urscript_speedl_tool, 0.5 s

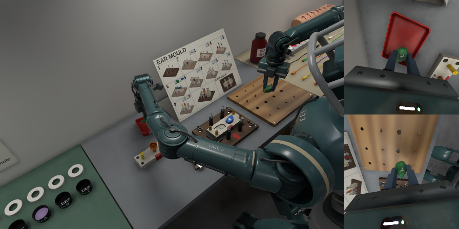R 352 642 827, 0 100 0, 82 0 -58, 26. L -180 707 756, -9 99 11, 56 14 -82, 26. Base. Camera 751, -7 67 73, 99 10 0

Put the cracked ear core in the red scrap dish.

speedl(in_tool([0.000, 0.000, 0.000, 0.00, 0.00, 0.00]), a=5) # right
rq_move(252) # right
speedl(in_tool([0.001, 0.008, 0.062, 0.01, 0.01, 0.00]), a=5) # left
rq_move(253) # left
set_base([0.000, 0.000, 0.000])
